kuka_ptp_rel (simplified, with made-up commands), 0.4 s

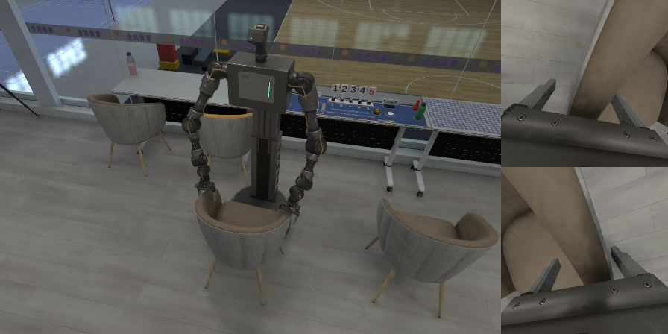R joints 26 26 -92 52 -7 -15 96, 400 -255 648, 30 18 -94, 3 -98 -18, 94. L joints 8 22 -37 50 -21 -20 51, 401 294 649, 30 -18 -94, -3 -98 18, 103. Torso joints 944. Base. Camera 1705 507 2269, -70 -24 -67, -32 95 0

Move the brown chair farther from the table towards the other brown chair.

R: PTP_REL {A1 0.81, A2 -0.41, A3 -2.19, A4 -0.23, A5 0.41, A6 -0.20, A7 1.82}
R: GRIP(29.6)
L: PTP_REL {A1 0.49, A2 -0.39, A3 -0.19, A4 -1.53, A5 0.15, A6 0.79, A7 -0.50}
L: GRIP(34.0)
SET_base({forward 0.0, left 0.0, turn_left -0.05})
